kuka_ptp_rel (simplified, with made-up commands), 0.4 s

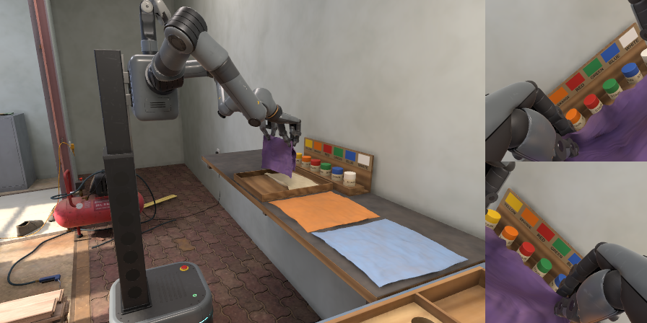R joints 13 115 -52 124 -16 -14 117, 503 -362 1000, 25 0 -97, 96 14 25, 0, tips 17 40 124, 24 53 124, 6 50 126, -14 43 56. L joints 101 13 -105 102 41 -78 123, 506 -188 996, 25 -1 -97, -97 6 -25, 0, tips 16 -37 124, 24 -53 126, 6 -51 125, -14 -43 56. Torso joints 709. Base. Camera -104 -1340 1218, 37 90 -25, 92 -39 -1

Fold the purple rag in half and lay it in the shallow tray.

R: PTP_REL {A1 4.53, A2 -10.89, A3 3.02, A4 -2.48, A5 30.80, A6 -6.20, A7 -34.18}
L: PTP_REL {A1 -0.44, A2 0.09, A3 -0.40, A4 -7.29, A5 0.81, A6 5.66, A7 -4.76}
